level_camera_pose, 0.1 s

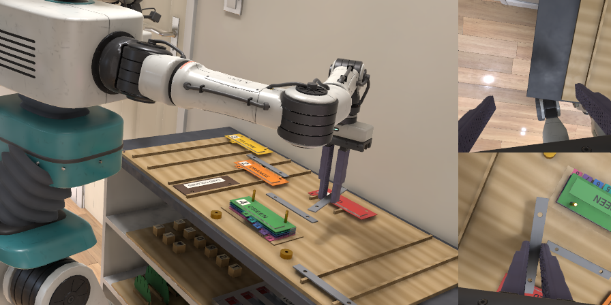R 270 509 1162, 3 100 -2, -83 3 56, 17. L -233 446 1586, 0 100 0, 79 0 -61, 128. Base. Camera 1399, 4 35 94, 99 -11 0
R567627540503600498417503556017 L442611646500600500579500439128 B500500500

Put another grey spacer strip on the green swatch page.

R557627541501600499401501517010
